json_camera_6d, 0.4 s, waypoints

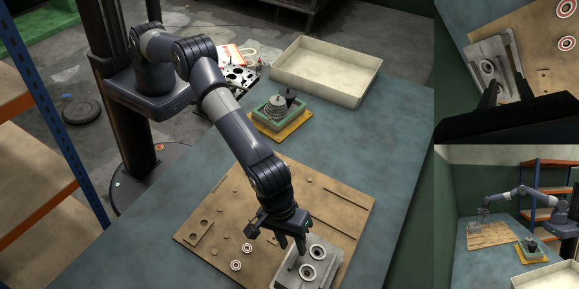R 179 241 750, 33 79 51, -76 -10 65, 37. Base. Camera 811, 0 -68 -73
{"arm": {"position": [0.179, 0.241, 0.750], "rotation": [-0.565, 0.603, -0.564, -0.755, -0.103, 0.647], "gripper": 0.037}, "base": [0.000, 0.000, 0.000]}

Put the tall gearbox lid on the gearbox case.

{"arm": {"position": [0.188, 0.262, 0.764], "rotation": [-0.565, 0.602, -0.564, -0.755, -0.101, 0.648], "gripper": 0.037}, "base": [0.000, 0.000, 0.000]}
